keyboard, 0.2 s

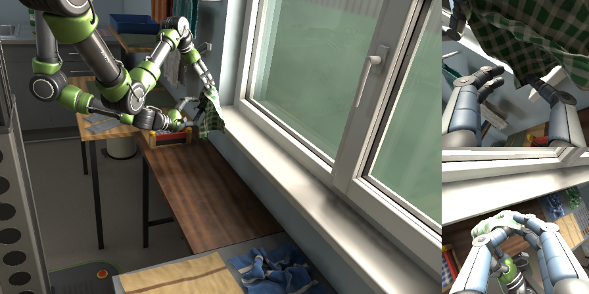R -2 425 1264, 62 74 -26, 8 -39 -92, 0, tips 0 -2 144, 12 5 146, -12 3 147. L -43 544 1315, 70 -32 64, 45 89 -5, 36, tips 0 27 145, 12 -26 146, -12 -26 147. Base. Camera 822, 5 48 88, 99 -10 0

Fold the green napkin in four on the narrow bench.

L> a1 r2 x8 thumb 0 -3 0 index 0 3 0 middle 0 3 0
